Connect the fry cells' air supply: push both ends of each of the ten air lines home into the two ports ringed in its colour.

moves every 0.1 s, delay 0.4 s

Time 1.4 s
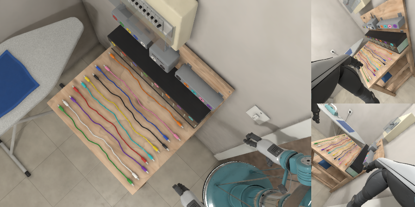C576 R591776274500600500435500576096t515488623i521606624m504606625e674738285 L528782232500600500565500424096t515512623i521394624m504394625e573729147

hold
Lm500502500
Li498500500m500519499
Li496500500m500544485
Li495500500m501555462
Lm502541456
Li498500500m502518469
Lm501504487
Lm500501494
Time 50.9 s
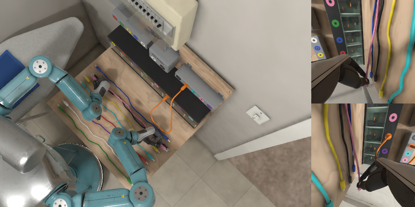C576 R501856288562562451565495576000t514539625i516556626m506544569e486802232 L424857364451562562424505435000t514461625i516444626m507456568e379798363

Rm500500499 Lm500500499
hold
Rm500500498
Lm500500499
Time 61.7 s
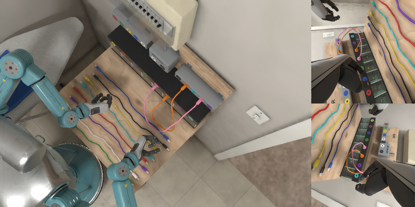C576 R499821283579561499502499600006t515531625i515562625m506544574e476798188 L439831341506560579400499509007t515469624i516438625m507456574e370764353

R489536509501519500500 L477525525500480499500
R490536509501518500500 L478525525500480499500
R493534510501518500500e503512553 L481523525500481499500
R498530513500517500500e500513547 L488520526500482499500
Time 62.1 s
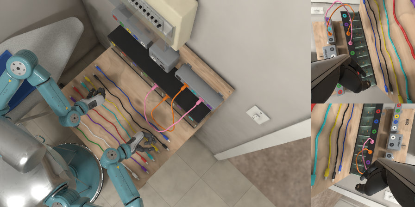C576 R494838286576561476532497595006t515531625i515562625m506544574e484793212 L426844352482561577403501477007t515469624i516438625m507456574e373770355

R509522519500515500500e498511537 L503515528500484499500
R519515524501513501500e496509529 L517511530500486499500e508521506
R526508527501512500500 L526507530500487500500e509526504
R527505527500510500500 L528505529500488500500
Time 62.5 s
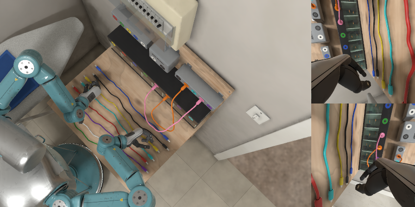C576 R491851289568561460553496585006t515531625i515562625m506544574e486797230 L418852362464561571412503453007t515469624i516438625m507456574e375776358

R522503521500507500500 L523504523500492499500
R514502514501504500500 L516502515500495499500
R507500507501502500500 L508500506
hold
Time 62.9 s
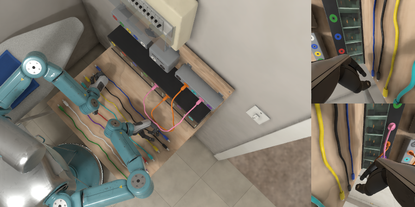C576 R499857299559561447569496573006t515531625i515562625m506544574e484801244 L425857374450561561424503435007t515469624i516438625m507456574e378785360

L501500500
hold
hold
R502505499500499500500 L499506502e499508504
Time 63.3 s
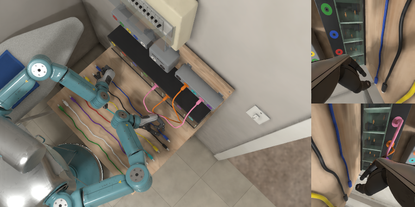C576 R504858304555562444573496568006t515531625i515562625m506544574e483803250 L430858379446562557429503430007t515469624i516438625m507456574e381790359

R503512497500498500500 L498512505501500500500e497513507
R504518496500498500500 L497518507e498517507
R505520496500498500500t500503500i500498500 L496520507t500498500i500501500
R504517496t500505500i501495500 L497517505t500496500i500504500
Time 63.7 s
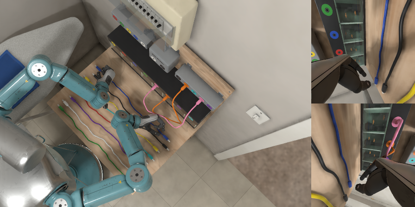C576 R504858304556562445573496569006t515531625i515562625m506544574e483803250 L430858379447562558428504430007t515469624i516438625m507456574e381790359

R502513497500499500500t500505500 L498512503500501499500e499511504
R501508499t500505500i501495500 L499507501t500496500i500504500e497510505
Rt499505500i500495500 L499504501500500500500t500497500i501504500e498509504
R500502500t501505500i500495500 Lt501497500i501504500
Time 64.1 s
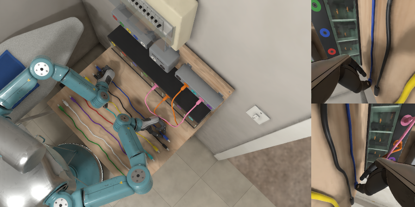C576 R506865303558561446570496571004t515533625i515561625m506543574e483806248 L429865382446561558429504430006t515468624i516438625m507456574e380797362

Rt501506500i501494500 Lt501497500i500504500
Rt501508500i501493499 L500502500t501496500i501505500
Rt501508499i501492498 Lt501500500i500503500
Ri501495499 Lt501493498i501508497m500500499
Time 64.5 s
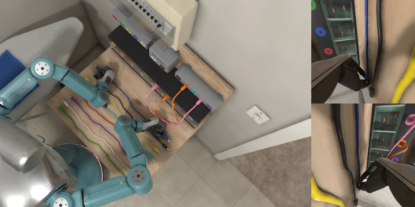C576 R506867302558561447570496571000t514538625i516556626m506543574e484808248 L429868383447561559428505430000t514464624i516443626m507456574e379801363

Rt502513496i502487496m500500499 Lt501492498i501509497m500500498
Rm500500498 Lm500500497
Rm500500497
R500498500 L500498499
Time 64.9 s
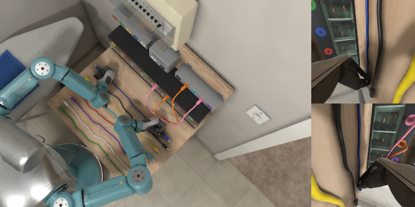C576 R506867302558561447570496571000t514539626i516555627m506543574e484808248 L429868383447561559428505430000t514463624i516445626m507456574e379801363

R498492499m500500498 L499492497m500500499
R491483493i502487496e501488495 L493483490
R481476486500499500500t502515495i503486495m500500498e502484489 L485477482500501500500m500500499
R471478477500497500500t502516495i503485495m500500497e503486484 L476478472500504500500m500500498e491476502
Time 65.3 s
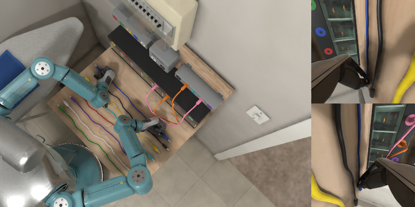C576 R506867302558561447570496571000t514539626i516555626m506544572e484808248 L429868383447561559428505430000t514462624i516445626m507456571e379801363

R466483470500495500500e503490481 L470482467500506500500e492477501
R469488472500494500500t501513496i501487496m500500498e503493484 L471488470500505501500e493484500
R477492478499495500500t500514496i500487496e500492491 L478493477500504501500
R488496488t501515495i501486495e500493496 L488497488
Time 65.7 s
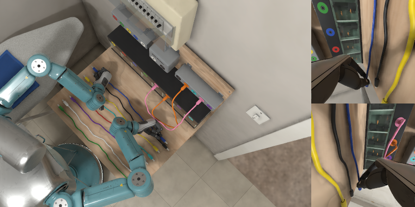C576 R501860298559562448569496572000t515540626i517555627m506544570e484804245 L425860377448562559427505432000t514462625i516445626m507456570e378796364

R496499496t501517495i502485495 L496499496
Rt501513496i502487496m500500501
Rm500500502 Lm500500499
Rt501514496i502487496
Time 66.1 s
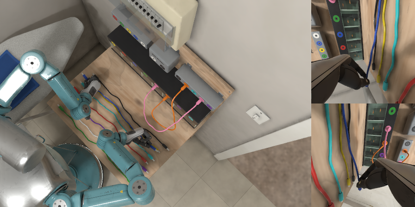C576 R489856288563561452563496578000t514539626i516555626m506544567e485800239 L414856366453561563422505438000t514462625i516445626m507456569e374789365

Rt502515495i503486495
Rt502516495i503485495 L500500500
Rm500500499
Rt501513496i501487496
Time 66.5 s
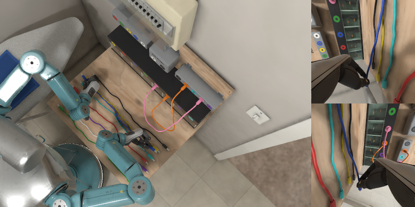C576 R489855288563561452563496577000t514539626i516554626m506544568e485799238 L414856365453561563422504437000t514462625i516445626m507456568e374788365

Rt500514496i500487496m501500500
Rt501516495i501486495
R498497501500498500500t501517495i502485495 L500496500500502500500
R497491503500495500500t501513496i502487496 L501491499500505500500
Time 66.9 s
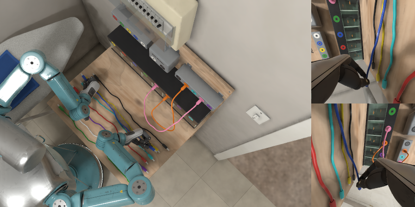C576 R489855288563561452563496577000t516539626i518554626m506544569e485799239 L414856365453561563422504437000t514462625i516445626m507456568e374788365

R494482507500491500500m499500500 L501481498500509499500
R492473510499486500500t501514496i502486496 L502471497500514499500
R488469514498483500500t502515495i503485495 L503464497500518499500
R484470518498481501500t501513496i502487496 L505462498500519500500
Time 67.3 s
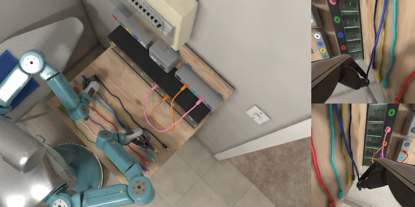C576 R489855288564561453562496579000t514540626i516555626m507544569e485799238 L414855365454561564421504439000t514462625i516445626m507456568e374788365

R479475524499481501500m500500501e495481501 L507463499500519500500e469474506
R475480529499481501500t501514496e494482510 L511464499500519499500e469477505
R471483533499481501500t502515495i503486495e493485516 L513465499500520499500e468482506
R470484534499481501500t502517495i503485495m500500499 L513465499499520499500e467488507
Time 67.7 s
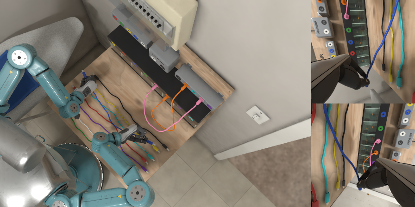C576 R485843293572561467544498590000t515539626i517555627m506544569e485793235 L416842364470562573410505458000t514462625i516445626m507456568e367780367

R470485535499481500500i503483494 L513465499499519499500e467490507
R470487535499480500500t501518494i502482493 L513466500500519499500
R468492535499481501500t501520494i502481493m500500499 L514468500500519499500m500500501
R467498535499482501500t500521493i501480492m500501498 L514471498500519499500
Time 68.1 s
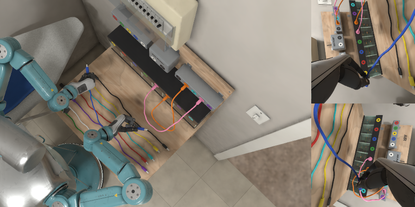C576 R474835307578561487517500599000t515540626i517555627m506544570e482786238 L421827364492562578401506485000t514462625i516445626m507456568e354770369

R465504537499482501500t499520493i497480492e490500527 L513474498500518499500
R463508537499482501500t500515495i494487495e489501530 L513476497500517499500m500500501
R464511537499482500500t505509497i500490496e489506529 L514477498499517499500
R466512537499482500500m500499502e490510527 L515479499499518499500
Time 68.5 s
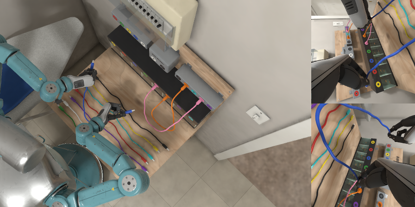C576 R458830324578562510486502599000t516543626i525551626m506544568e478782249 L429811364517562576402507517000t514462625i516445626m507456568e338767373

R479510536499483501500t506511497i502489496e495509516 L519485507500517499500
R496507535499484501500 L524493517500516499500
R516505534499485501500 L531501527500515499500
R529504533499485501500 L536507535500515499500
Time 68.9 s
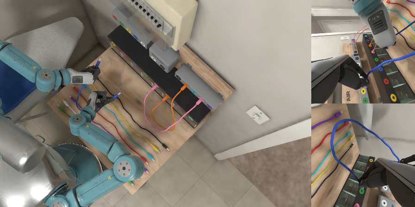C576 R443835341573562528461504592000t510543625i517551625m506544567e473784262 L436801362537562569409509541000t514462625i516445626m507456569e333768374

R535503531500487501500e507505491 L537510538500513499500e521518506
R534502529500489501500 L534509536501511499500
R529500525500492500500 L528506530501508499500
R523500521 L522504523501505500500
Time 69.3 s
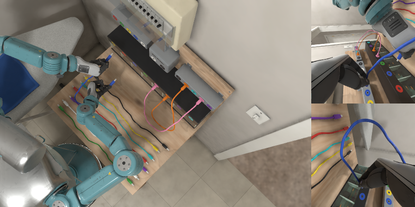C576 R444837354565564541443505582000t510543625i517551625m506544569e473787263 L446800370550562560419510558000t514462625i516445626m507456569e334772376

R516500515501498500500 L516501516
R510500509 L510500509
R506499504500500500500 L505499505
R502500502
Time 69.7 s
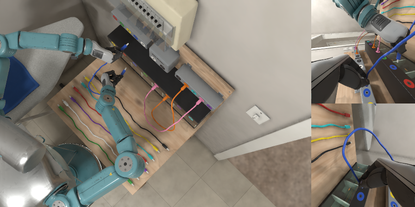C576 R458838368559564549432505573000t510543625i517551625m506544569e474788262 L461804385559562552429510569000t514462625i516445626m507456569e346783379

L500500501500500499500m500500499
hold
Lm500500498
hold
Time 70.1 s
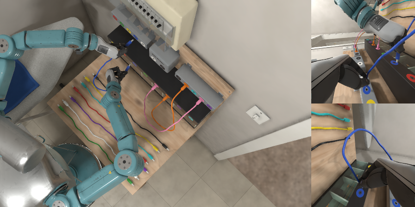C576 R461837370558564550432505573000t510543625i517551625m506544569e474789264 L464803388559562552429510570000t514462625i516445626m507456569e349785378

hold
R508501498 L504500504
R515503497 L507500508
R513503498 L506501506
R506501501 L504500503
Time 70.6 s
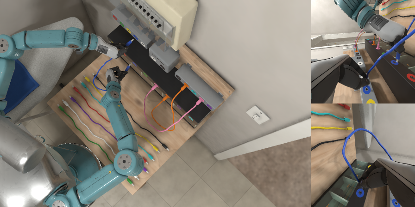C576 R461838370558564550432505573000t510543625i517551625m506544569e474789264 L464804388560561552429510570000t514462625i516445626m507456567e349785378

R502499502 L502499503
R501499503 L503500503
R500498508 L504501504
R498497511 L504500504
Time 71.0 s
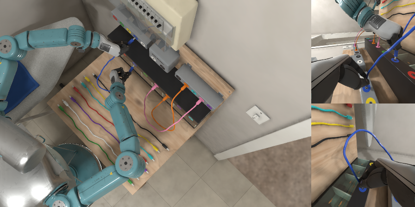C576 R465839370558564550432505573000t510543625i517551625m506544569e475789262 L466804390560561552429510570000t514462625i516445626m507456567e351786378

R498497509
Rm500500501 Lm500500501
L502502503
hold
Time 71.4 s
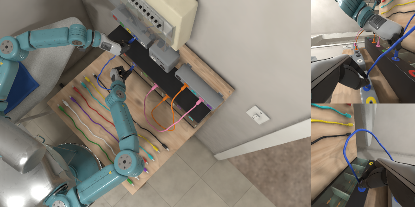C576 R465838372558564550432505573000t511542625i517550625m506544569e473789264 L467803391560561552429510570000t514462625i516445626m507456567e353787377

Lm500500501
hold
R503502503502501497500 L502502504503499498500m500500501e498496500
R503503503504503495500 L503503504506499495500
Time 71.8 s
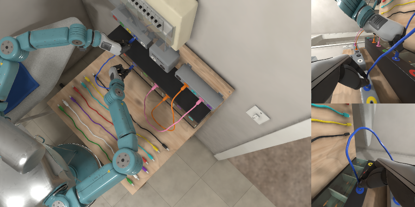C576 R464837373558564550432505573000t511541626i518550625m506544570e473789265 L467803391560561552429510570000t514462625i516445626m507456568e354787377

R503504504507505492500 L503503505509498491500
R503505506509506489500 L504504506511497489500
R505504507508505490500e500514505 L505505507509498490500
R507501506506504493500 L506504507506500493500
R512501507 L507504511503500496500
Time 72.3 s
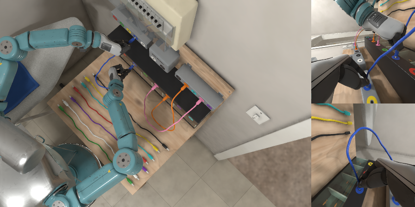C576 R464837373562560551434505575000t511541626i518550625m506544570e474792265 L467803392562556555429509570000t515462625i516445626m507456569e351786378

R515503509 L508505514
R517502509 L509505515
R518503510 L510506515501499500500
L509506513
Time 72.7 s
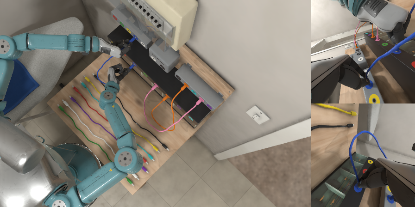C576 R464838374572547552439505579000t512541626i518549625m506544570e473797267 L468804392567541562429510570000t515462625i516445626m507456569e349786379

hold
hold
R514503506500501500500 L506505511499499501500
R511503504499502501500 L504504509497499503500
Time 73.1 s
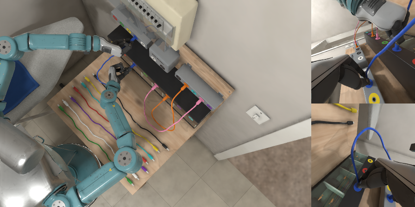C576 R465838375571547552439505579000t512540626i518548624m506544570e473797267 L469804394567541562429511570000t516463625i516445626m507456569e350787378

R507502502497502503500 L503502506495500505500
R503501501496501505500 L501501502494500507500
R500501499495501506500 L500500500493500508500
R498500498495501507500 L499499499492501508500
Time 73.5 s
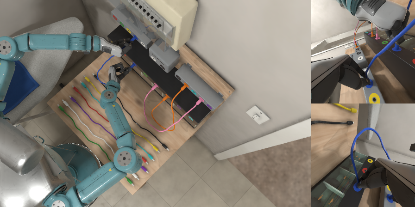C576 R465837375571547552439505579000t512540626i518548624m506544570e473797267 L469804394567541562429510570000t516463625i516445626m507456569e351787378

R498500499495500506500 L499499499493501507500
R498500499496500504500 L499499498495501505500t501492498e505495496
R498500498498500502500 L499499498497500503500
hold
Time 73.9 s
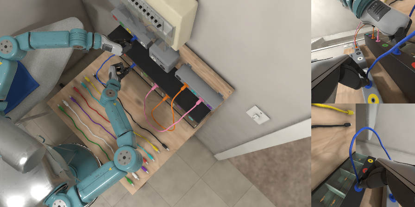C576 R465838375568555548440505580000t511541626i518548625m506544570e472793268 L469803393562554557429510569000t515463625i516445626m507456569e353787378

R497500498500500501500
Li501509497
hold
R498501499t505508498i500497499m500500501 L499500498t501495498i501505498m500500502
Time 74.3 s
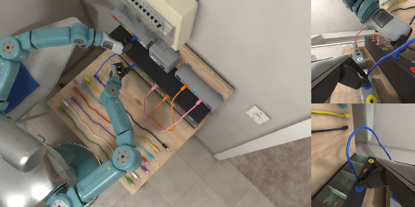C576 R465838375566560545440505580000t511541626i517549625m506544570e472791268 L469804393559561552429510569000t514462625i516445626m507456569e355786377

R499501500t505498499i499506500m500500503 L500500499t501502499i500498499m500500504
Rt504491499i498513501m500500504 Lt501506499i499493499m499500505
Rt505489499i499513500 Lt501507500i499492500
R497499497t505489499i499509500m500500502 L498498498i499494500
R494495494t504492499 L495496497
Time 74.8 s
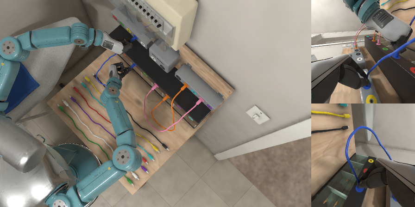C576 R465837375565560546440505580000t511541625i517550625m506543570e472791268 L469804393559561552428510569000t514462625i516445626m507456570e355786376

R489487488t501498500 L489493495
R484482482t499501500e502484489 L485490496
R481477476t499502501e502479485 L482490498
R480475472 L481491499
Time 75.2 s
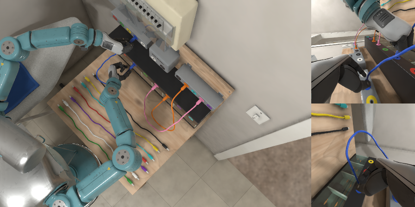C576 R464837374565561545440505580007t516531624i516562625m506544574e472791268 L468803392559561552429510569007t515469624i515438625m506456575e355786376

R479473471 L481491500
R479474471 L481492499
R480476473499501500500 L478492494499498500500
R482481476500503500500 L474494486500496500500
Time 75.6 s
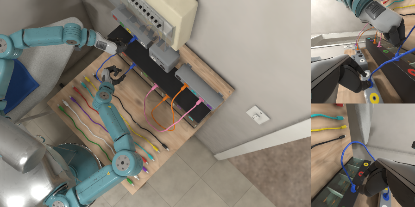C576 R457829366565561545440505580007t516530624i516562625m506544574e473785263 L462799391559561553428510569007t515469624i515438625m506456575e349783378

R485486480500505500500e494484494 L468496475500492501500
R488492484500507500500 L464498467500489501500
R489494486500508500500 L462499462499487501500
R490495487500509500500 L462501460499487501500e476478488
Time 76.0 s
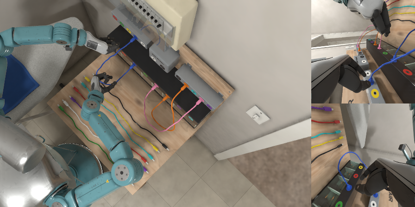C576 R449818354566560545441505580007t516531625i516562625m506544574e473777256 L453796389558561553427510568007t515469624i515438625m506456575e340780379

R492497486500509501500 L464503461499486502500e482480488
R495500484500510500500 L467505464499486502500
R505507479501512500500 L476514473499485502500e505493495
R515514475501515500500 L485523483500483501500e518496498
